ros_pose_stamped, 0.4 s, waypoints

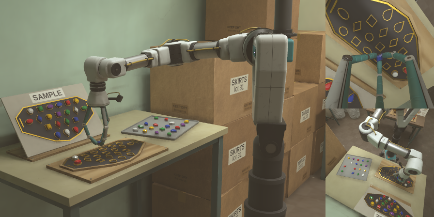R 625 -136 63, 0 0 -100, 28 96 0, 15, tips 0 -15 199, 12 7 199, -12 7 199. Base. Camera 156 1377 569, 14 -96 -23, -99 -15 0
pose: {position: {x: 0.6248, y: -0.1355, z: 0.0634}, orientation: {x: -0.143, y: -0.990, z: 0.001, w: 0.000}}
gripper: {position: 0.0154}
thumb: {thumb_x: 0.0000, thumb_y: -0.0145, thumb_z: 0.1992}
index: {index_x: 0.0121, index_y: 0.0069, index_z: 0.1992}
middle: {middle_x: -0.0122, middle_y: 0.0066, middle_z: 0.1992}
base: {forward: 0.0000, left: 0.0000, turn_left: 0.000}

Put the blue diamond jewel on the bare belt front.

pose: {position: {x: 0.6491, y: -0.0559, z: 0.0417}, orientation: {x: -0.231, y: -0.973, z: -0.002, w: -0.001}}
gripper: {position: 0.0015}
thumb: {thumb_x: 0.0000, thumb_y: -0.0069, thumb_z: 0.1970}
index: {index_x: 0.0041, index_y: 0.0006, index_z: 0.1963}
middle: {middle_x: -0.0040, middle_y: 0.0002, middle_z: 0.1962}
base: {forward: -0.0004, left: 0.0000, turn_left: 0.000}
